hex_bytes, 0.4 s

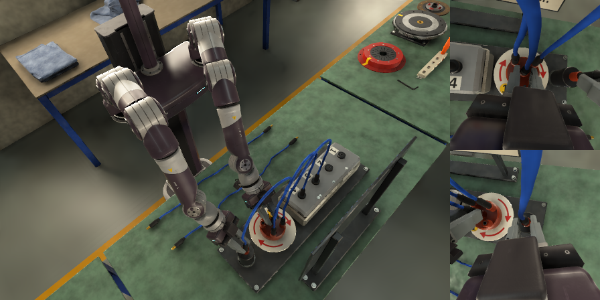R -30 913 289, 56 77 -30, -46 -1 -89, 24. L 69 927 380, 40 76 -52, -78 -1 -62, 23. Base. Camera 1066, -8 81 58, 100 9 0

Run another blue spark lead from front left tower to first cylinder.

7E68017B77F87FE80BB077F07F37BB80C7F581CB09800800800
